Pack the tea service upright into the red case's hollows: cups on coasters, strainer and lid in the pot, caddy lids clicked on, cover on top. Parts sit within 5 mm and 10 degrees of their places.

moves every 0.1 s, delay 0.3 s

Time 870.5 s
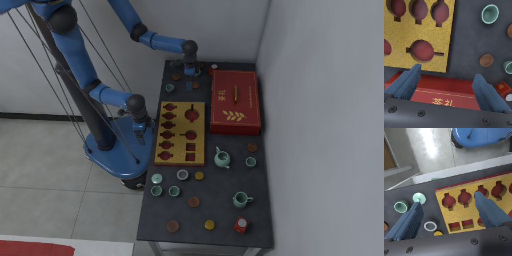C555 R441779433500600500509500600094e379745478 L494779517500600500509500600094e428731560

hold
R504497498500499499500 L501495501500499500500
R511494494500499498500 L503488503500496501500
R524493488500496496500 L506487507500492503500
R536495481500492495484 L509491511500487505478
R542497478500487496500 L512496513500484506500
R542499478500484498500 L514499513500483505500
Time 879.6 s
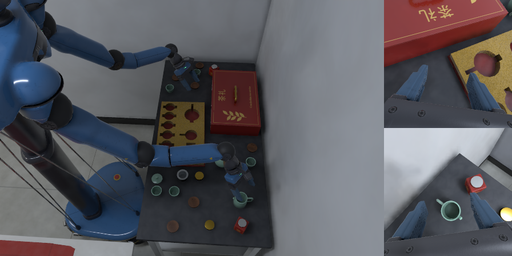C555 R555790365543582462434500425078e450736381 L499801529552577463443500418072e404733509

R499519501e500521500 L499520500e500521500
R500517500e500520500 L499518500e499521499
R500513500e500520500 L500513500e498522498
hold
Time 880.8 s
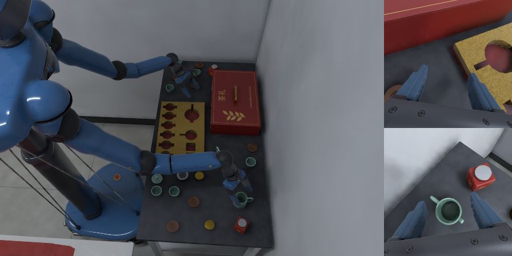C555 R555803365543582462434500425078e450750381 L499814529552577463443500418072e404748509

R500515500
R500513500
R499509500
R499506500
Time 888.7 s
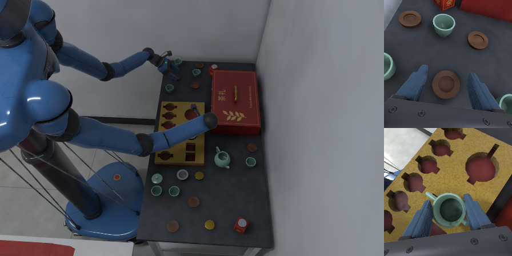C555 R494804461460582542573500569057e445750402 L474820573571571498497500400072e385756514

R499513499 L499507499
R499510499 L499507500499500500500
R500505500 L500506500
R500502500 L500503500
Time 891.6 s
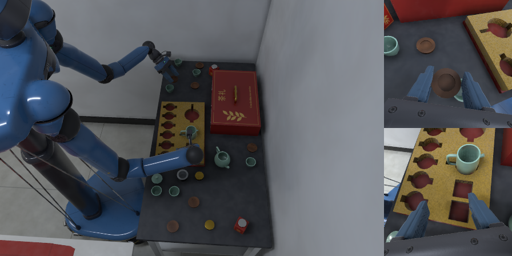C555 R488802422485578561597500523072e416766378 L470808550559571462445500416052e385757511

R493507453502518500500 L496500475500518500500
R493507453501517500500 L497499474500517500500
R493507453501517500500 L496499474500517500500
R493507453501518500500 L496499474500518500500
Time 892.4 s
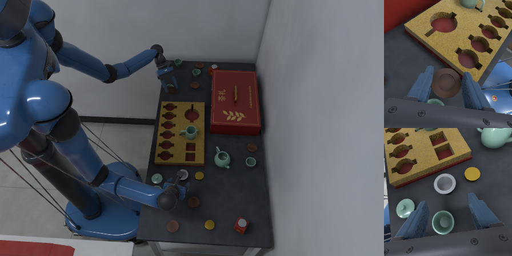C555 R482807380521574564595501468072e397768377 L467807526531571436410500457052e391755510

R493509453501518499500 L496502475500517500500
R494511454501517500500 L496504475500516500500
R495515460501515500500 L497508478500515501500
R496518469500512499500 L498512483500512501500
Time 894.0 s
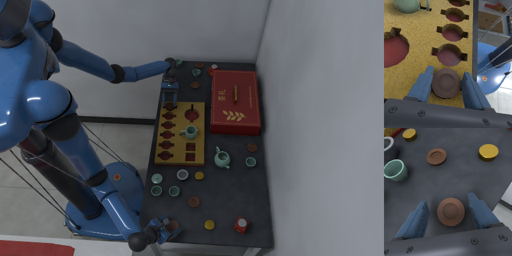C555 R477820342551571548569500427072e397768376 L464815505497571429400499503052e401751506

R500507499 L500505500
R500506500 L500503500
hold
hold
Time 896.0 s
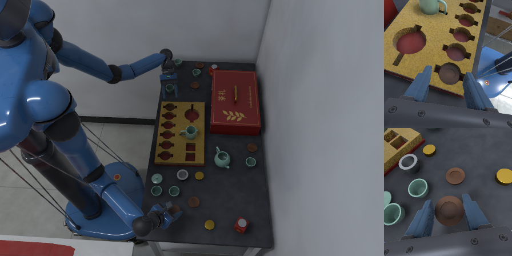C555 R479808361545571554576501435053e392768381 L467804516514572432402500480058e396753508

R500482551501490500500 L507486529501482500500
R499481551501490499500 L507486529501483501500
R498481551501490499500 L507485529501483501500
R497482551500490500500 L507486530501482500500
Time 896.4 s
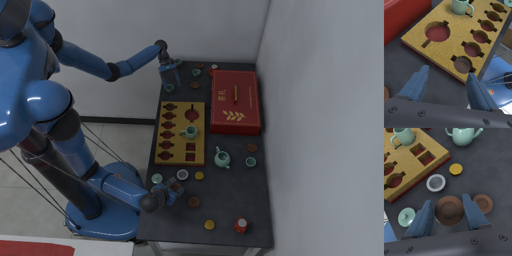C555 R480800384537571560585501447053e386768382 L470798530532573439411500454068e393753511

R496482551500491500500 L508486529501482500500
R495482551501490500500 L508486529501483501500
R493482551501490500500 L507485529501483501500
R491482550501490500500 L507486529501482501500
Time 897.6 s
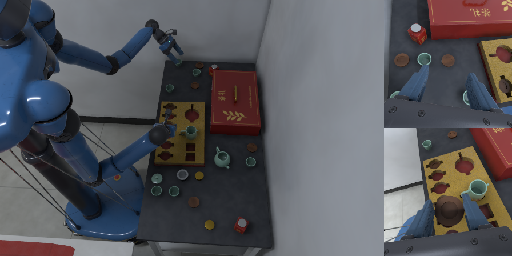C555 R467777451507571570599500489053e397768378 L480780569562576482472500404068e392749520

R497511508 L501511504
R499508501 L500507500500499500500
hold
L499500499
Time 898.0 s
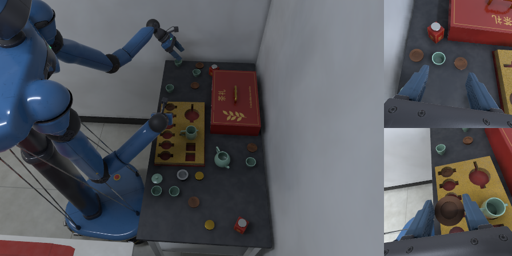C555 R463778461502571571600500497053e400768380 L481783575563577489483500401068e393748521

hold
hold
hold
R500502500 L500502499
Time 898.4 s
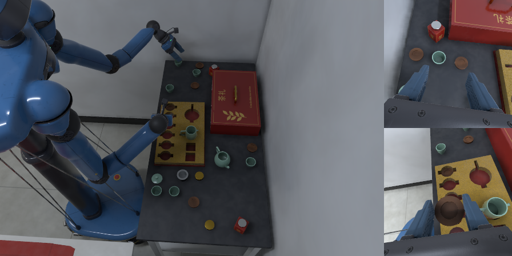C555 R463780461502571571600500497053e399768380 L481784575563577490484500401068e392749521

R500507500e500507500 L500507499e500507500
R500513500e500515500 L500513500e500515500
R500520500e500520500 L500520500e500520500
R500525500e498521499 L500525500e500521500
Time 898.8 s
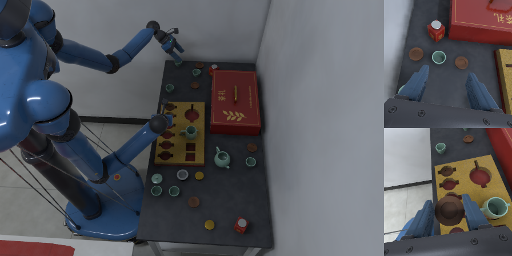C555 R463781461502571571600500497053e399769380 L481785575563577490484500401068e392750520

R500524500e498521499 L500524500e500521500
R500520500e500520500 L500520500e500520500
R500518500e500520500 L500518500e500519500
R500520500e500520500 L500519500e500520500
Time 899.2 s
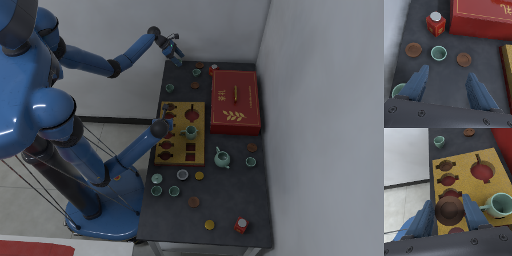C555 R463792461502571571600500497053e399778379 L481796575563577489484500401068e392759520

R500519500e500520500 L500519500e500520500
R500519500e500520500 L500519500e500520500
R500519500e500520500 L500520500e500520500
R499519499e500520500 L500520500e500520500
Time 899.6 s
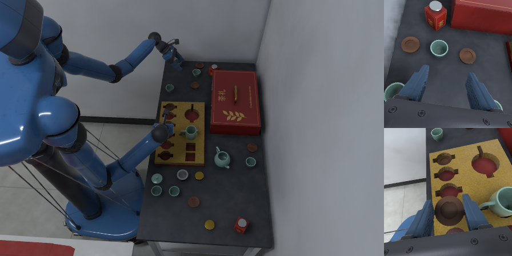C555 R463800461502571571600500497053e399785379 L481803575563577490484500401068e392766520

R499516499e501520500 L500516500e500520500
R500511500e502517501 L499510500e500517501
hold
L500500500
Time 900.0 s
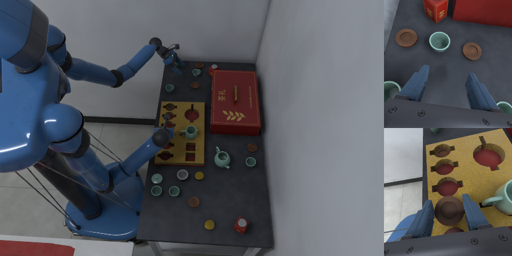C555 R463809461502571571600500497053e399796379 L481813575563577490484500401068e392777520

hold
hold
R499504502 L499493504500498500500
R499509504 L498486512500495499500
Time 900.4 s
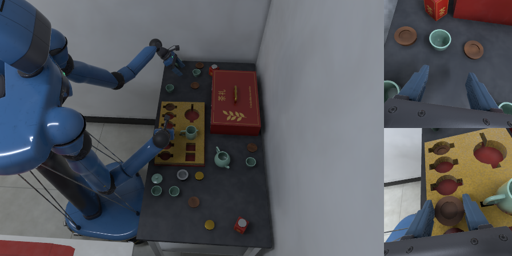C555 R463810461502571571600500497053e400798380 L481814575563577490484500401068e392779521

R500511503 L496484525500491498500
R500510501 L493487537500486497500
R500507500 L492493542500483496500
R500502500 L492500542500483496500
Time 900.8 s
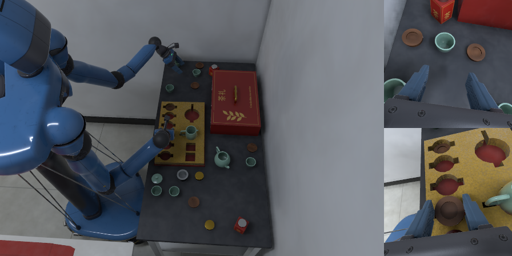C555 R463812462502571571600500497053e399798380 L481810579565576493489500401068e392778521

L494506537501485497500
L495511530501488497500
L497514517501493498500
L498513506
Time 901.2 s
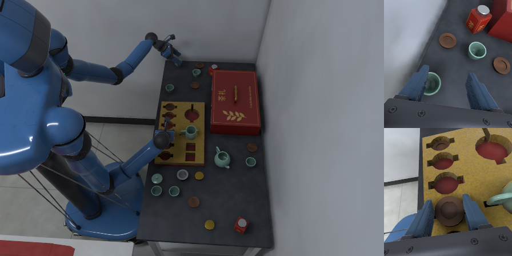C555 R463815462502571571600500497053e398798379 L477808599568572511516500401068e391775527

L499508501500499500500
L500503500
hold
hold
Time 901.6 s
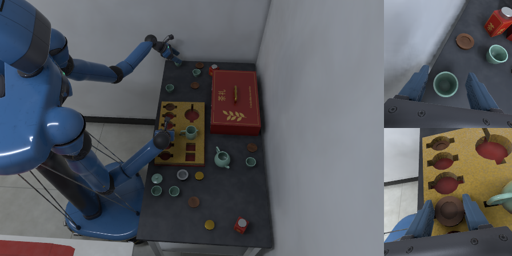C555 R463815462502571571600500497053e398798379 L476814603569571516523500403068e390775528

R500501500
R499503500
R499505500 L499504499
R500506500500499499500 L499509499
R500506500 L500511499
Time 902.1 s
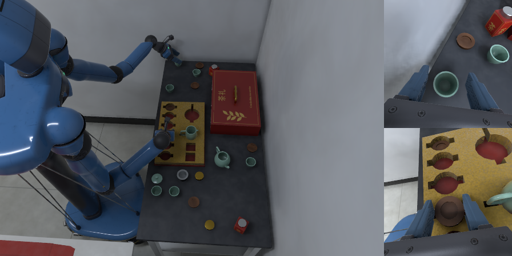C555 R463815462502571571600500497053e398798379 L476814603569571516523500403068e390775528

R500507500500500500500 L500510500
R500506500 L500509500
R500503500 L500506500
R500501500
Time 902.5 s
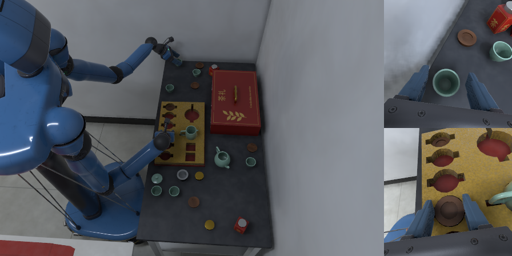C555 R463818462502571571600500498053e398798379 L476818603569571516523500403068e390775528

hold
R500500500500500500510 L500500500500500500460
R500500500500500500506 L500500500500500500460
L500499500500500500460
hold
L499500500500500500460
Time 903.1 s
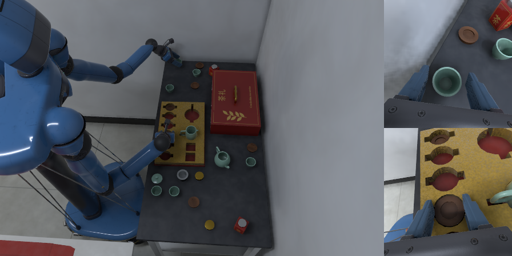C555 R463819462502571571600500497053e397798378 L476820603569571516523500403068e390775528

L499500500500500500460
R500498500 L500499500500500500490
R500491499 L500492499500500500490
R501482496500501500500 L500483496500501500490
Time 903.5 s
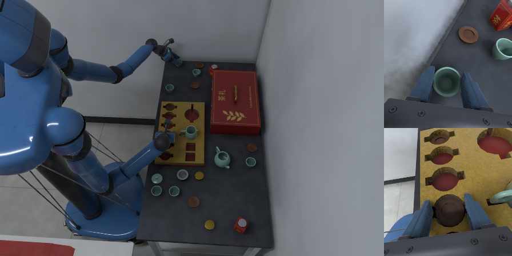C555 R463819462502571571600500497059e397798378 L476820603569571516523500403048e390775528

R507479482500503500500 L498478482500504500500
R513481466500505500500 L496477466500508500500
R517487456500507500500 L496481455500511500500
R519494451500508500514 L496486449500512500500
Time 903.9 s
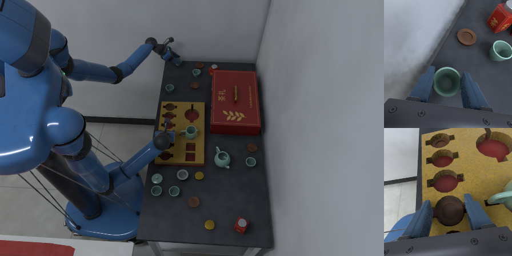C555 R464814461503571571600500496059e398798379 L476815601569571515522500402048e389777526

R519498451500508500500 L495491448500512500500
R519499451500508500500 L495493448500513500500
R519499451499508500500 L495493448499513500500
R520499451499508500500 L495493448499513500500
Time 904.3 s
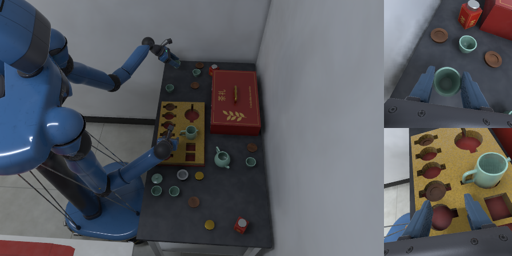C555 R472809441511570570599500485059e395798377 L474808581570571505506500400048e385785515

R520499450500508500500 L495494447500513500500
R520499450500509500500 L495496447500513500500
R520500450499509500500 L496498447499513500500
R520501451499508500500 L495499447499513500500
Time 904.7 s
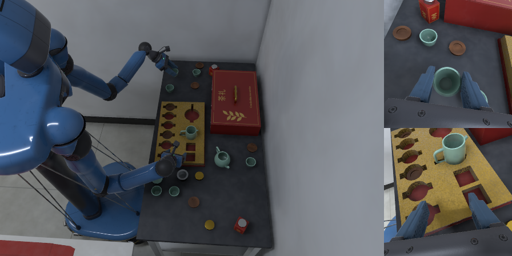C555 R479808422518570569597500475073e395798377 L472805561570571493490500401048e382789508

R520503451500508500500 L495499447499513500500
R520505451500508501500 L495500447499513500500
R519509451499508500500 L495502448500512500500
R518514454499508500500 L495504451500512499500
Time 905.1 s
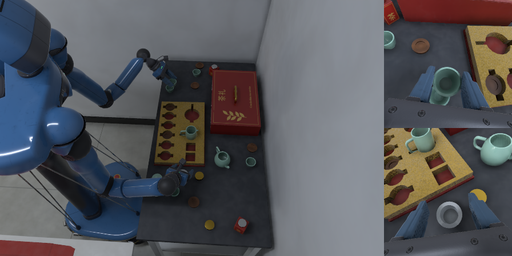C555 R489808397528570566592500461073e402798376 L469804535567571478469500405048e376794496

R515517462499507500500 L496508459499510500500
R512519471499505500500 L497512468499508500500
R507518483 L498514482
R503515494 L499513494
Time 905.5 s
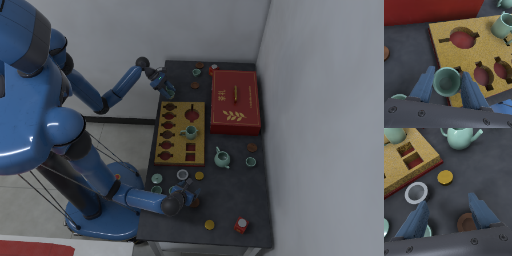C555 R497812379534570563588500452073e408798372 L467805515563571468454501411048e373796490

R500508499500501500500 L499508500500501500500
hold
R500500500
L500499500
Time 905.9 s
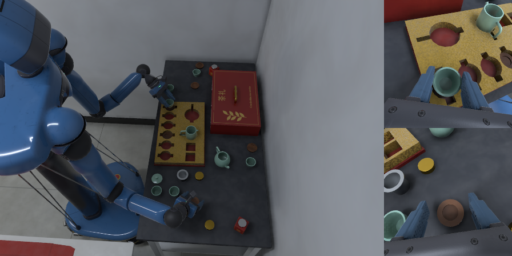C555 R500820371537571561586500448073e409797370 L467811506560571463447500415048e369797486

hold
L501501500
L501502500
L500504500
L500506500
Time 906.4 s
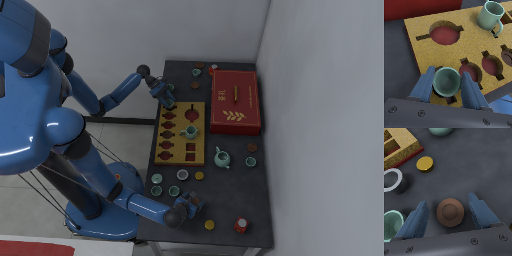C555 R500820371537570561585500448073e409797370 L466811506560571463447500415048e369797486

R500503500 L500507500
R500507499 L499508500
R500508500 L499507500500499500500
R499506500 L500504500
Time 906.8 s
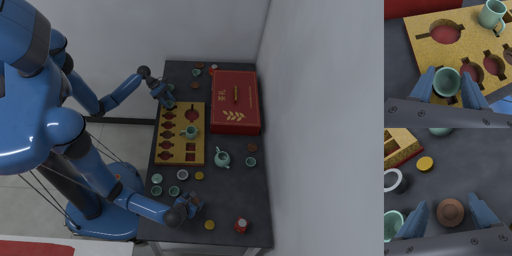C555 R500820371537570561585500448073e409797370 L467813506560571463447500415048e369797486

hold
hold
R500500500499500500460 L500500500500500500510
R500500500499500500460 L500500500500500500508
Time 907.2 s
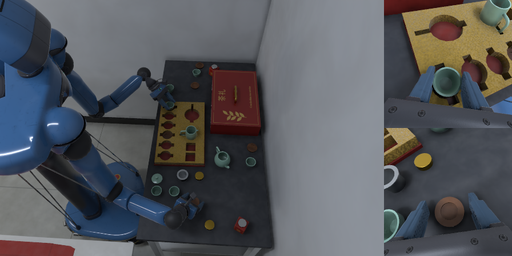C555 R500824370537570561585500448073e409797371 L467816506560571463448500415048e368797486

R500500500500500500460
hold
R500499500500500500460
R500499500500500500460
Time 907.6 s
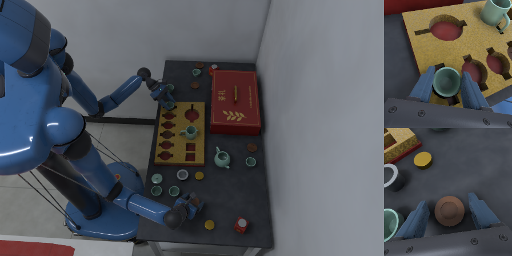C555 R500824370537571560585500448073e409797371 L467816506560571463448500415048e368797486

R500498500500500500490 L499498500
R500491500500500500490 L499491500
R498483503500499500490 L502483502
R491476513500497500500 L510478513500498500500
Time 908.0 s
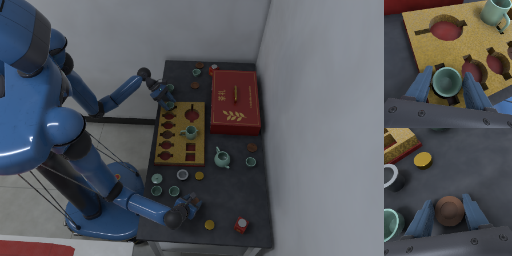C555 R500824370537571560585500448053e409797371 L467816506560571463448500415056e368797486

R485472525500494500500 L519477525500496500500
R479473534500491500500 L526485535500495500500
R476478539501490500500 L530495540500494500516
R474487542501489500500 L531502542500494500500
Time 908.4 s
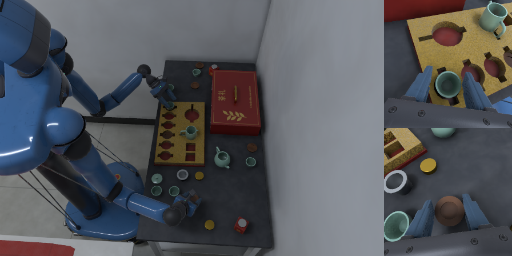C555 R498815374535571561587500450053e408798372 L470808510561571465450500414056e374796490

R473494543501489500500 L531507541500493500500
R472498544501489500500 L531509541500493500500
R472500544501489500500 L531509542501493500500
R473500544501488500500 L531511541501493499500
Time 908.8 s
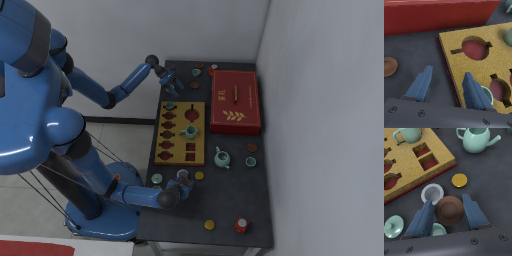C555 R488808389527571565593499462053e403798375 L481806526563571469456500410056e384791499

R473500544500488500500 L529514538501494499500
R473502543500489501500 L524517532501495500500
R474505541501490501500 L518518525501495500500
R478509534501491500500 L509517514
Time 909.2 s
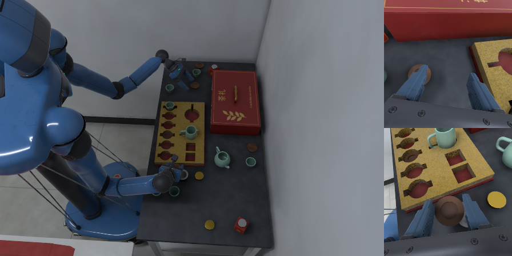C555 R474807411514571569598499481053e393798378 L497811546567571476466499406072e398781512

R483513526501493500500 L503514505
R490515514501496500500 L500508500
R496514505 L500503499
R500508501
